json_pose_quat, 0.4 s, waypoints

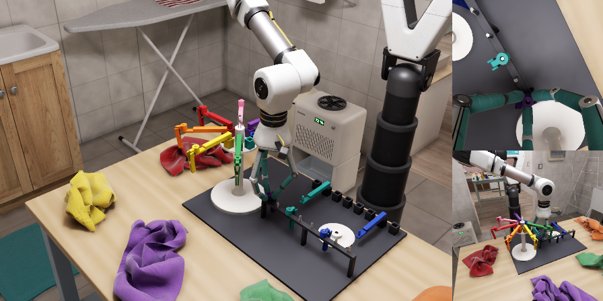R 575 -48 90, 0 0 -100, 43 -90 0, 12, tips 0 -12 199, 11 6 199, -11 6 199. Base. Camera 1308 514 803, -61 -58 -54, -69 72 0
{"arm": {"position": [0.575, -0.048, 0.090], "rotation": [0.000, 0.975, 0.222, -0.001], "gripper": 0.012, "thumb": [0.000, -0.012, 0.199], "index": [0.011, 0.006, 0.199], "middle": [-0.011, 0.006, 0.199]}, "base": [0.000, 0.000, 0.000]}

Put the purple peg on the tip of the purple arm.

{"arm": {"position": [0.476, -0.070, 0.193], "rotation": [-0.004, 0.974, 0.224, -0.016], "gripper": 0.000, "thumb": [0.000, -0.009, 0.198], "index": [0.005, 0.003, 0.197], "middle": [-0.006, 0.003, 0.197]}}
